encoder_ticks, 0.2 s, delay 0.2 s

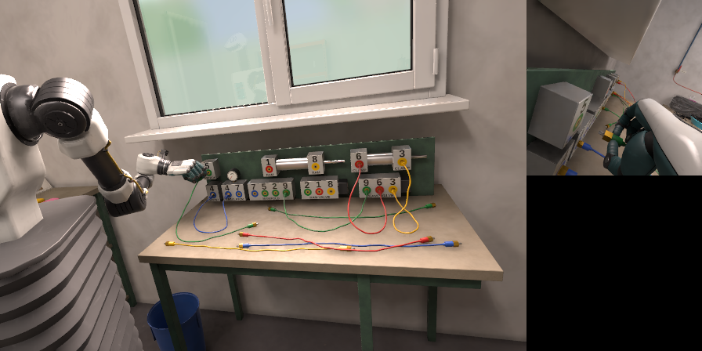R joints 33 2 60 -67 -102 112, 495 -422 140, 5 -57 -82, -43 -75 50, 0, tips 19 36 106, 18 56 108, 7 45 63, -10 42 56, -22 42 51. Torso joints 335. Base. Camera -694 -437 478, 94 -18 -29, -23 -96 -14
2421,2076,2735,1286,887,3318,0,19,36,106,18,56,108,7,45,63,-10,42,56,-22,42,51,335,0,0,2048

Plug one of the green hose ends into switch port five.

2433,2080,2716,1291,884,3318,0,21,63,85,26,29,86,7,45,63,-11,43,56,-21,41,52,335,0,0,2048
